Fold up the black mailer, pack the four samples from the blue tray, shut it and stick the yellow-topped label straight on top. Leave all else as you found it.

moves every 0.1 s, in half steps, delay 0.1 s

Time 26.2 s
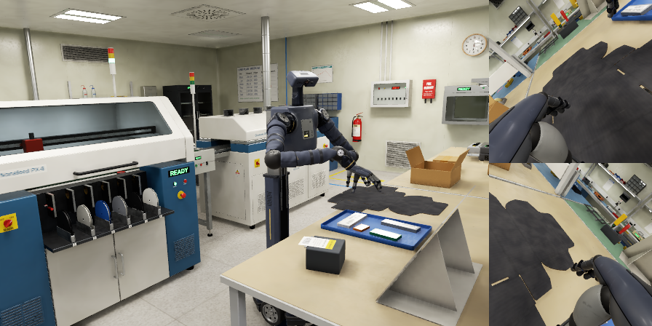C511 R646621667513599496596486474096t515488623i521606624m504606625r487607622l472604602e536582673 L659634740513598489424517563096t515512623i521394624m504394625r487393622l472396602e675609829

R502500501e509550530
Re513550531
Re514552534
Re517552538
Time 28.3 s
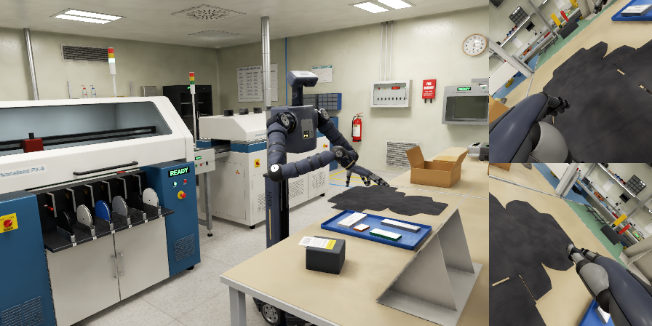C511 R646621667513599496596486474025t558599579i527638603m504640614r483638606l462618591e541601685 L658634740513598489424518563096t515512623i521394624m504394625r487393622l472396602e675609829

Rt480485509i501481511m501438442r506424446l516426465
Rt485491503i500488506r503471444l505458451
Rt492497499i500494503l505492469
Rt498497501m500500493l503502488
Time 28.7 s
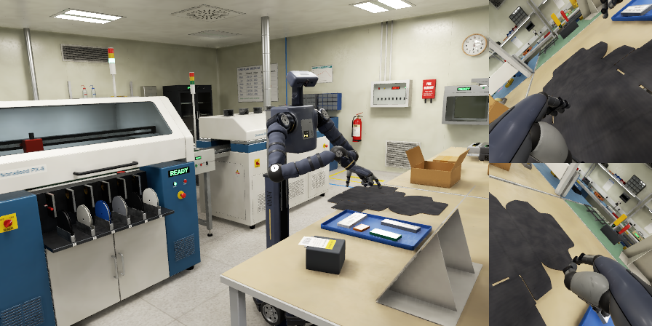C511 R646621667513599496596486474000t535581594i529613620m505539571r490536568l475535567e541601685 L658634741513598489424518563096t515512623i521394624m504394625r487393622l472396602e675609829

Rm500501495r500500497
Lt511493502i500495498m500498500
Rt500499500 Lt542467499i502488495m500487498r499495498l499499499
Lt558437483i504474484m500475494r498486495l496494496
